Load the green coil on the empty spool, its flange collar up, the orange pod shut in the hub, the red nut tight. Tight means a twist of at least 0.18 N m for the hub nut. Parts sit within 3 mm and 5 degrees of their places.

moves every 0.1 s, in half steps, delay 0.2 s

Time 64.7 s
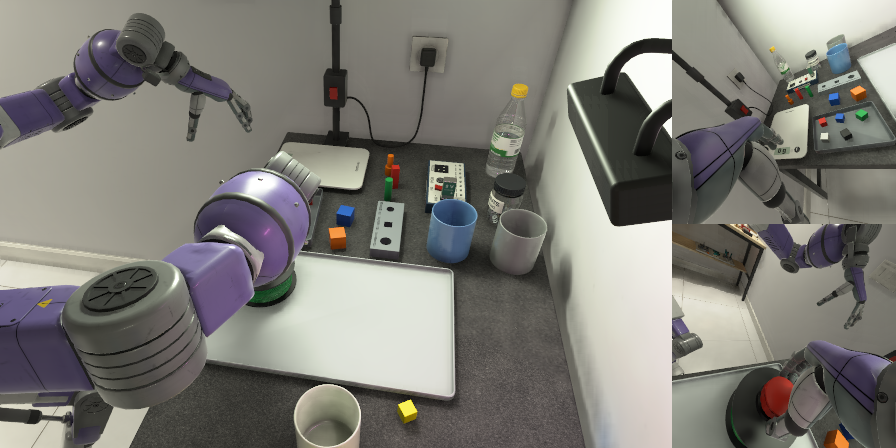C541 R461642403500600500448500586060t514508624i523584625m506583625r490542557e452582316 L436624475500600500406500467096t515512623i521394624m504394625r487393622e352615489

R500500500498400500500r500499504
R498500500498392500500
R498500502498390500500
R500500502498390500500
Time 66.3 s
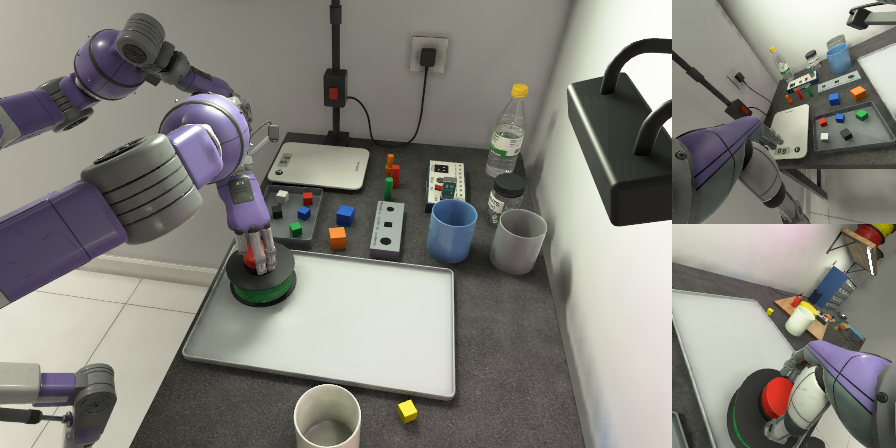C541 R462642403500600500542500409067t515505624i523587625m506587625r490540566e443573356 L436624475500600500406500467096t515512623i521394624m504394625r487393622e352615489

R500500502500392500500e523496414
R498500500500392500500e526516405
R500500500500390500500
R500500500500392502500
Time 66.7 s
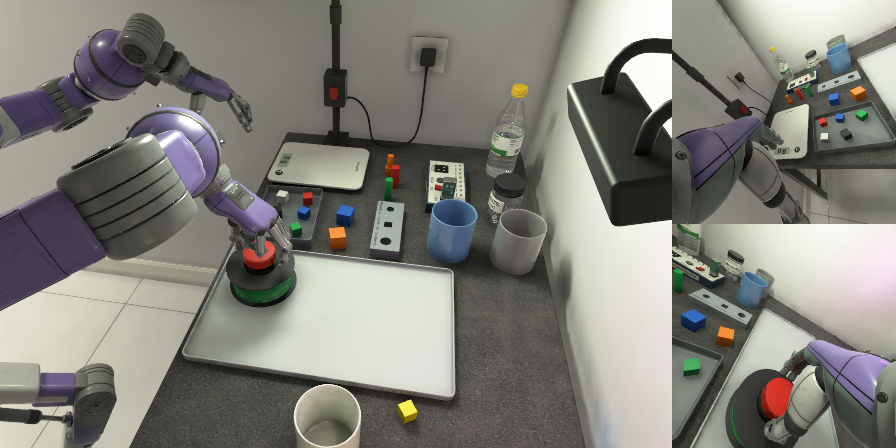C541 R462641403500600500595500468067t515505624i523587625m506587625r490540566e446568341 L435624475500600500406500467096t515512623i521394624m504394625r487393622e352615489

R500500500500394502500
R500500498502404502500e499510417
R502500498502422502500
R502500500502456500500
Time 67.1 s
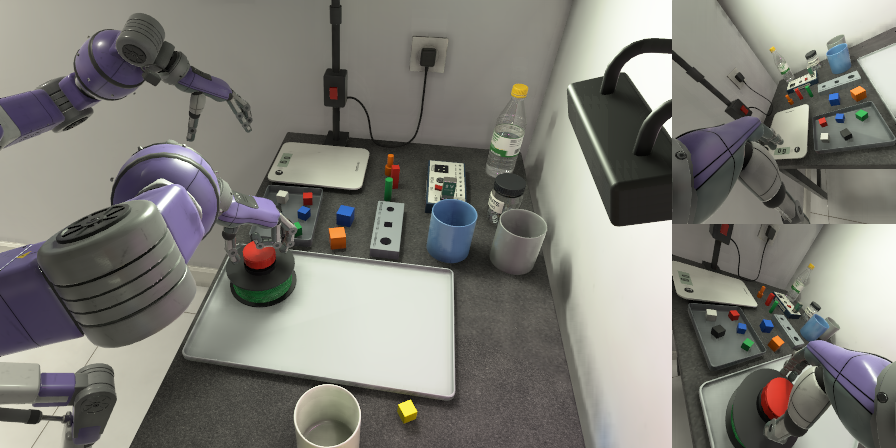C541 R461641403500600499588500547067t515505624i523587625m506587625r490540566e449571320 L435624475500600500406500467096t515512623i521394624m504394625r487393622e352615489

R502502500502484500500
hold
hold
R502500498t500503500i500496500m500497500
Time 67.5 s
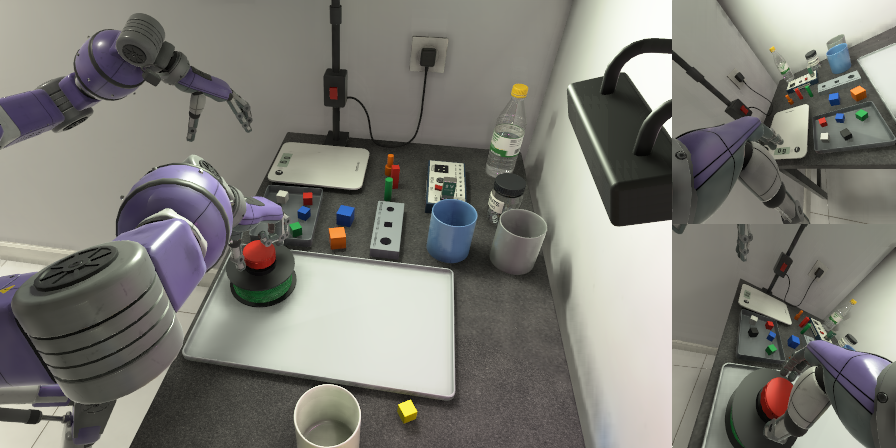C541 R461641403501600500565500576067t515505624i523587625m506587625r490540566e449572312 L436624475500600500406500467096t515512623i521394624m504394625r487393622e352615489

Rt500506500i500494500m500495500
R502500498m500495500
Rt500505500i500495500m500495500
Rt500504500i500495500m500495500
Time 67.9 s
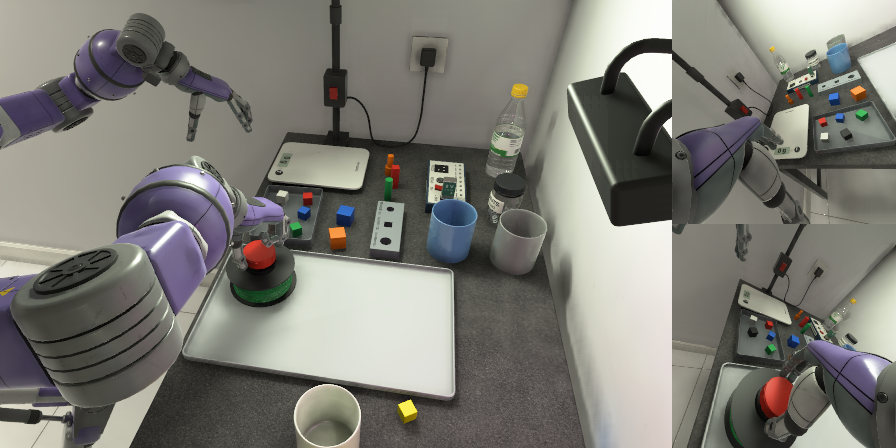C541 R462641403500600500565500576059t515509624i523583625m506584625r490540566e449572311 L436624475500600500406500467096t515512623i521394624m504394625r487393622e352615489

Rt500499500i500495500m500495500
Rt500499500i501500500m500495500
Rt500501500m500499500
Rt500509500i500497500m500497499r500500499
Rt501517498i499492499m500494498r500500497
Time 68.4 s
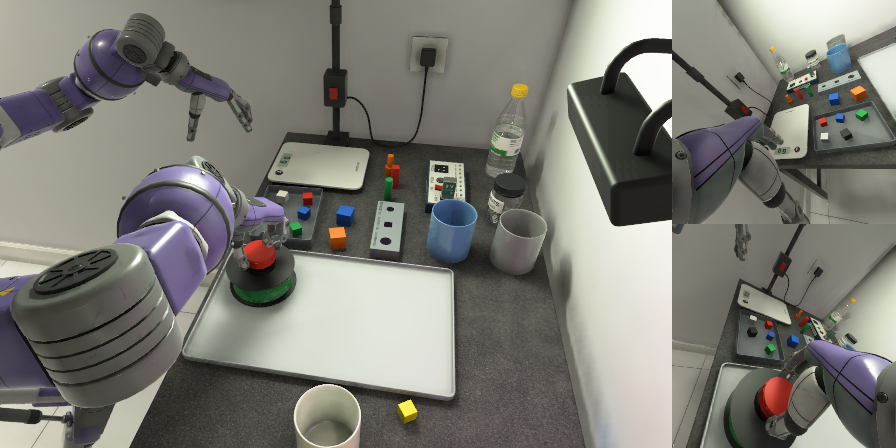C541 R462641403500600500565500576053t515510624i524579625m506578626r490540566e449572311 L436624475500600500406500467096t515512623i521394624m504394625r487393622e352615489

R500502500500504500500t501520498i499490499m500491498
R500502500500526500500m500491498r500500497
R500502500500554500500t501520497i499490499m500489498r500500497
R502504500500582500500e501486567
R502506500500602500500r500500497
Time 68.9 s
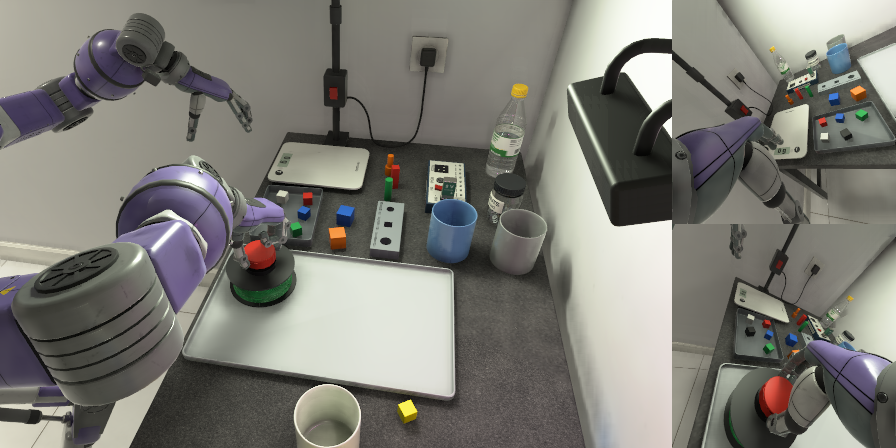C541 R462642402500600500571500571049t515513625i524578625m506577625r490540562e449572312 L436624475500600500406500467096t515512623i521394624m504394625r487393622e352615489

R502506500500610500500
R500506500498614500500t503521497m500491498r500501497
R500506498498612500500
R500508498498612500500e486520589
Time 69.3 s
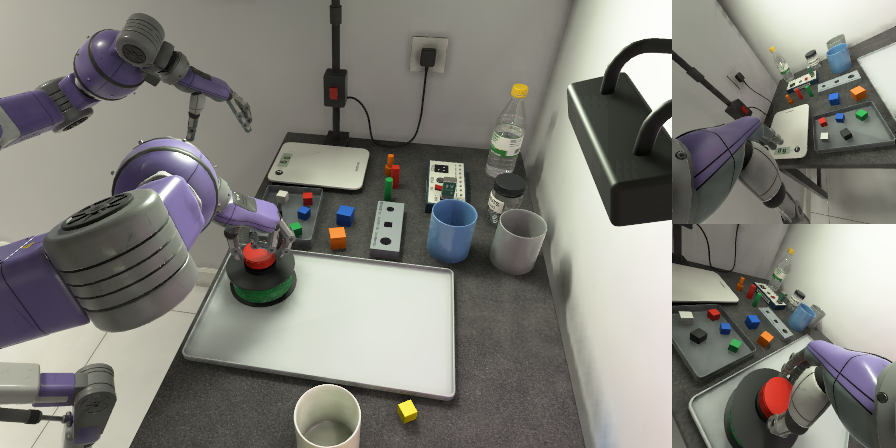C541 R462642402500600501600500510049t514512624i524576625m506576625r490540559e449570328 L435624475500600500406500467096t515512623i521394624m504394625r487393622e352616489

R500506498498610500500r500501499e483522583
R500508500498612500500e478516576
R500508500498612500500e475512569
R500506500500612500500t504521497r500501499e486538549
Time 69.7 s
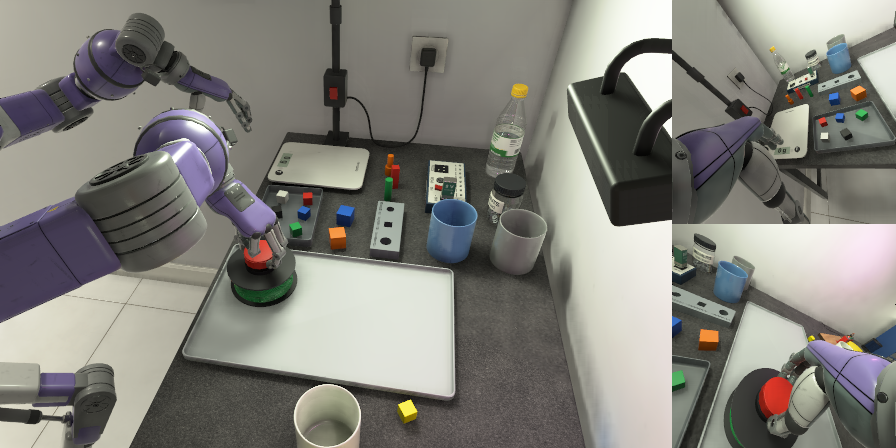C541 R462642402500600500575500434049t514512624i524576625m506576625r490542557e447573347 L435624475500600500406500467096t515512623i521394624m504394625r487393622e352616489

R500506500500612500500
R502508498500612500500e492538527
R500506498500612500500e493522519
R500506498500612500500
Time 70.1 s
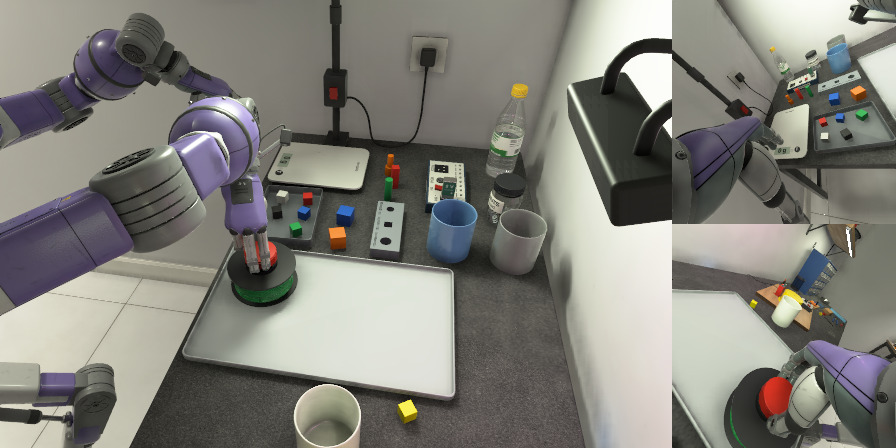C541 R461642402500600500503500400049t515512624i524577625m506576625r490543556e443580358 L435624475500600500406500467096t515512623i521394624m504394625r487393622e352615489

R500506500500612500500
R500506498500614502500e523532463
R500508498502612502500
R502508498502612500500
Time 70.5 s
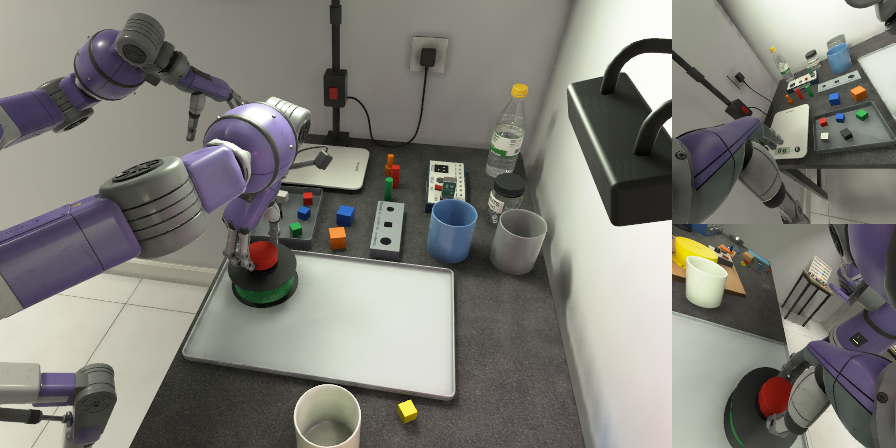C541 R461642402501600500437500423049t515512624i524576625m506576625r490543555e443584360 L435624475500600500406500467096t515512623i521394624m504394625r487393622e352616489

R502506500500610500500
R500506500500610500500
R500506498502612500500
R500506498504610502500
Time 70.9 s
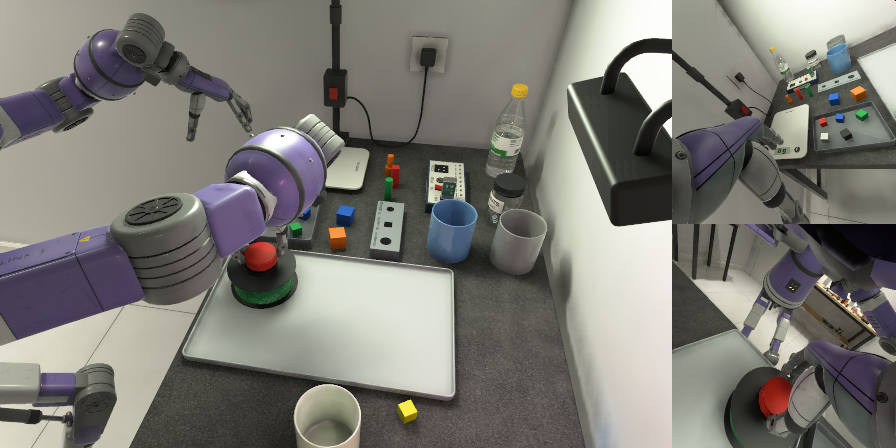C541 R461642402501600499400501493049t515512624i524576625m506576625r490543555e450586344 L436624475500600500406500467096t515512623i521394624m504394625r487393622e352616489

R500506500504600502500
R500506500502580500500
R500506500502548500500
hold
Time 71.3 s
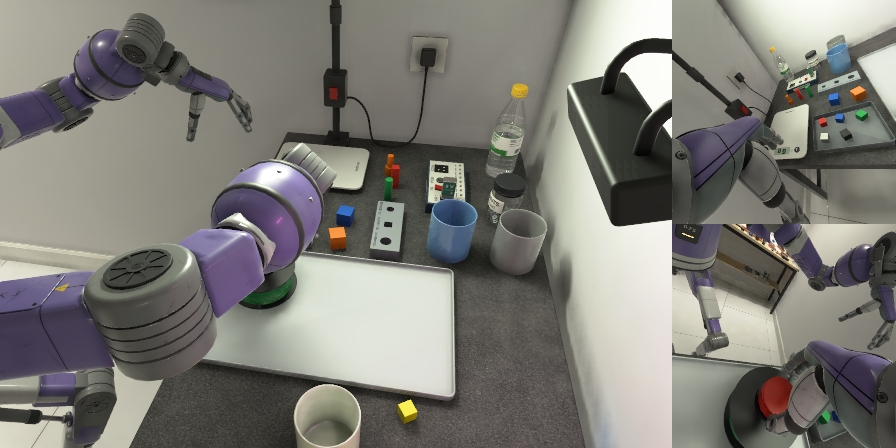C541 R462642402500600499431501573049t516512624i524576625m506575625r490543555e452583322 L436624475500600500406500467096t515512623i521394624m504394625r487393622e352616489

hold
hold
R498504500t501511499i499496499m500496499
R500502500500502500500t499500500i500499500m500499500
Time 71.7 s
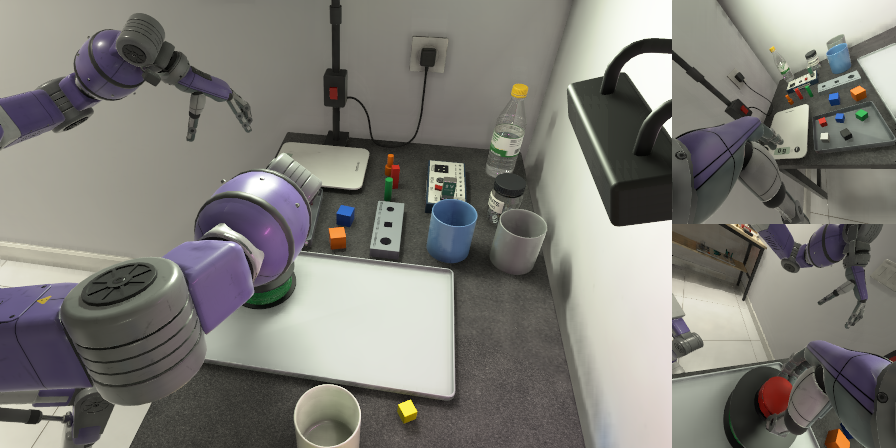C541 R462642402500600500448500585049t516512624i524576625m506576625r490543555e452581316 L435624475500600500406500467096t515512623i521394624m504394625r487393622e352616489

R500502500t500499500i500501500m500501500
Rt500499500i500502500m500502500
Rt500499500i500502500m500502500
R500500500t500498500i500503500m500503500
Rt500493500i500509500m500510500r500499504
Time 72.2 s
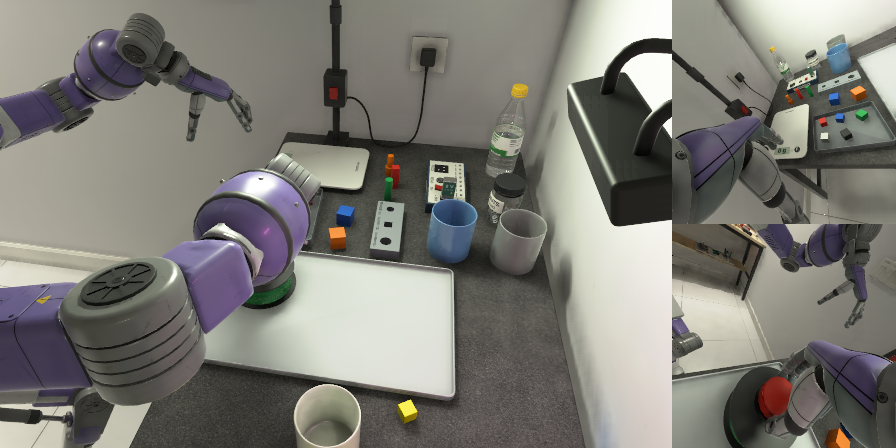C541 R461642402500600499449501586053t515510624i524578625m506578625r490543555e452581316 L436624475500600500406500467096t515512623i521394624m504394625r487393622e352616489

R500498500500496500500t500495500m500509500r500499505
R500500500500472500500t500498500r500499506
R500502500500444500500t500501500r500499505
R500502502500418500500i499500500r500499505
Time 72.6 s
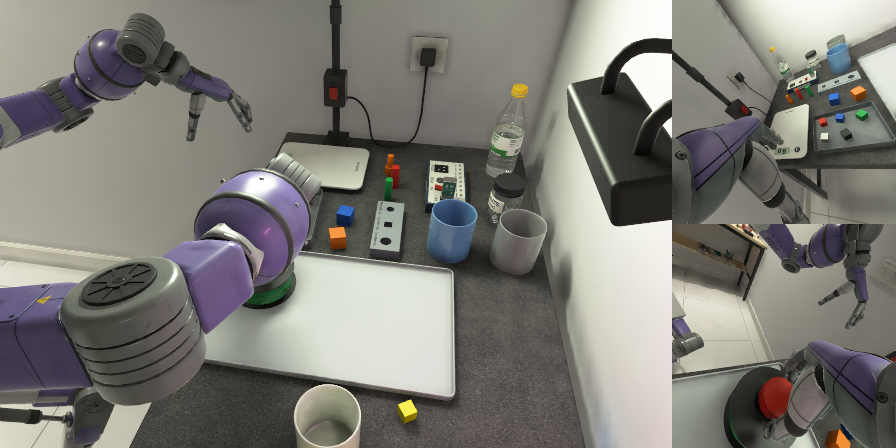C541 R461642402500600500448501585066t515505624i524586625m506586625r490542559e452581316 L436624475500600500406500467096t515512623i521394624m504394625r487393622e352616489

R500500500500400500500t500501500
R498500500498392500500r500499502
R498500500498390500500
R500500500498390500500
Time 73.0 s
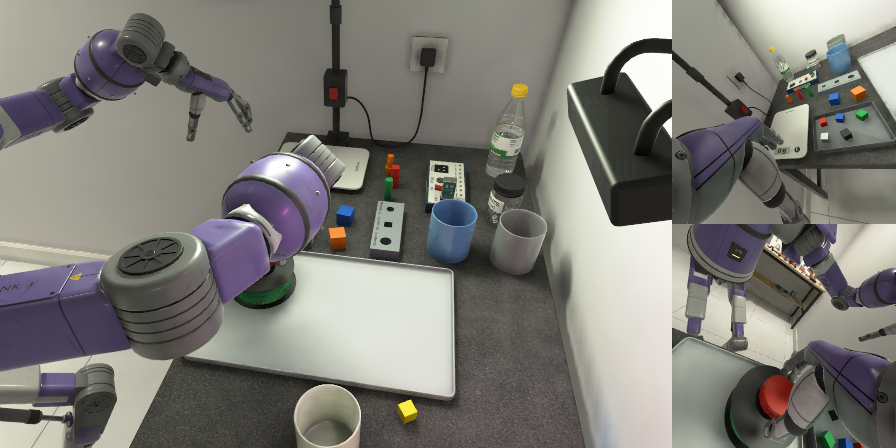C541 R461642402500600500406500535067t515506624i524587625m506587625r490541565e452586330 L436624475500600500406500467096t515512623i521394624m504394625r487393622e352616489

R500500500498388500500
R500500500498390500500e465488580
R500498500498388498500e468466558
R502498498498390498500
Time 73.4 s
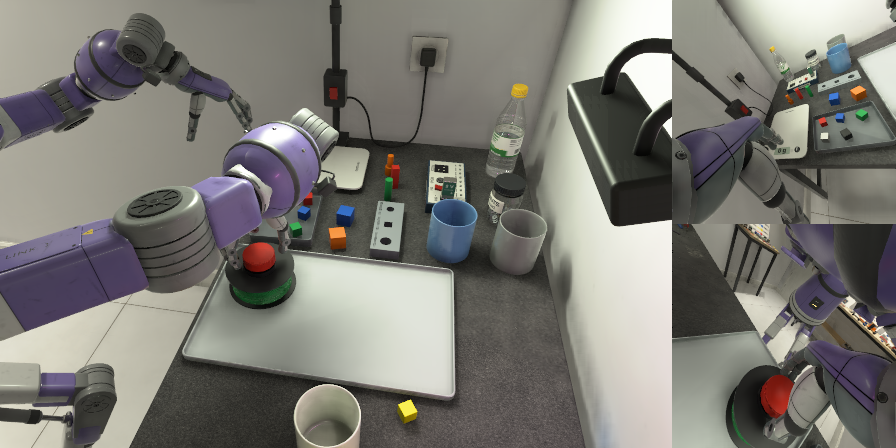C541 R461643402499600501410500455067t515506624i523587625m506587625r490540566e447588352 L436624475500600500406500467096t515512623i521394624m504394625r487393622e352616489

R502500498498388498500
R502502498498390500500e501482490
R502498500498388500500
R502498502500390498500e501448474
